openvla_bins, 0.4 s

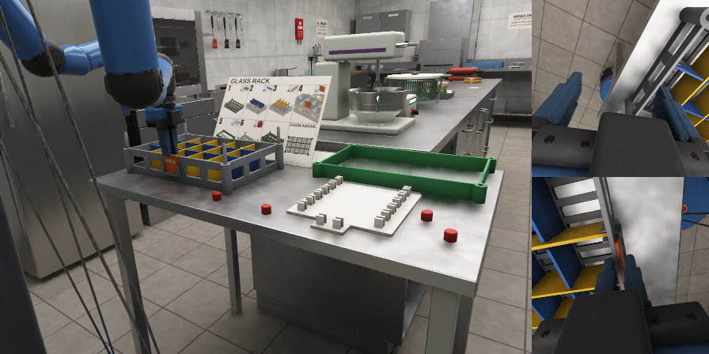R -268 -73 1022, 5 95 31, -57 28 -77, 14. L -435 -223 1253, 5 95 31, 94 6 -34, 94. Base. Camera 327, -5 -95 -31

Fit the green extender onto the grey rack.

128 115 123 128 128 128 81 139 125 121 135 128 126 146 128 128 128
